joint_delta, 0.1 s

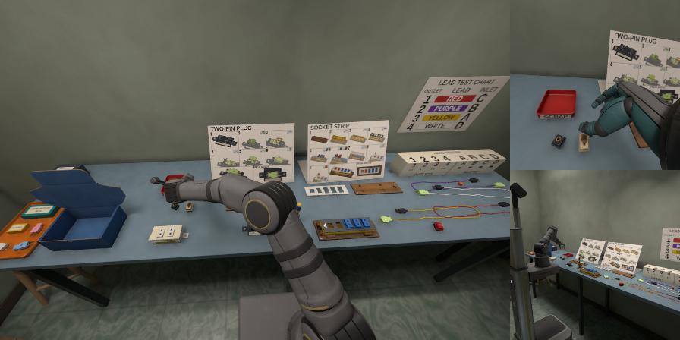R joints -25 49 33 76 94 -44 -42, 553 413 158, 28 51 -81, 88 -47 0, 21, tips 13 16 105, 13 63 106, 5 36 63. Torso joints 526. Base. Camera 24 156 724, 73 -5 -68, -7 -100 0

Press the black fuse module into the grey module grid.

R501498500502500501501499t500500500i501500500m500500500 B503529500
